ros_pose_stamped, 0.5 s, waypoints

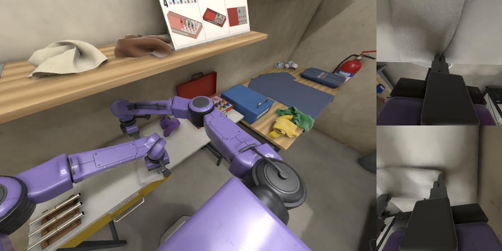R 608 -83 62, 0 0 -100, 99 -14 0, 2. L 395 -92 17, 2 7 -100, -22 -97 -7, 2. Base. Head -38 48. Camera 112 -49 617, 53 -41 -74, -62 -79 0
right_pose: {position: {x: 0.6084, y: -0.0825, z: 0.0620}, orientation: {x: -0.755, y: -0.655, z: 0.000, w: 0.002}}
right_gripper: {position: 0.0019}
left_pose: {position: {x: 0.3948, y: -0.0922, z: 0.0170}, orientation: {x: -0.993, y: 0.109, z: -0.005, w: 0.036}}
left_gripper: {position: 0.0024}
base: {forward: 0.0000, left: 0.0000, turn_left: 0.000}
head: {pan: -0.665, tilt: 0.838}

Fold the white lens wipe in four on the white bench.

right_pose: {position: {x: 0.6083, y: -0.0824, z: 0.0625}, orientation: {x: -0.756, y: -0.655, z: 0.000, w: 0.002}}
right_gripper: {position: 0.0000}
left_pose: {position: {x: 0.3962, y: -0.0834, z: 0.0405}, orientation: {x: -0.996, y: 0.089, z: 0.000, w: 0.003}}
left_gripper: {position: 0.0000}
base: {forward: -0.0001, left: 0.0000, turn_left: 0.000}
